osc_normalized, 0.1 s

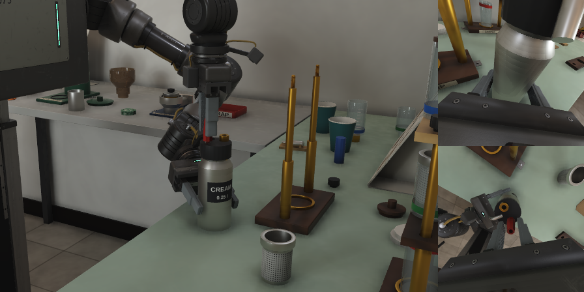R 570 4 200, 0 0 -100, 74 -67 0, 27. L 584 16 46, 77 -54 -34, -58 -82 0, 66. Camera 1044 -827 454, -46 84 -29, 88 48 2

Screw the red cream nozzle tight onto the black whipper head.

[0.000, 0.000, 0.000, 0.000, 0.000, 0.000, 1.00, 0.000, 0.000, 0.000, 0.000, 0.000, 0.000, -0.01]
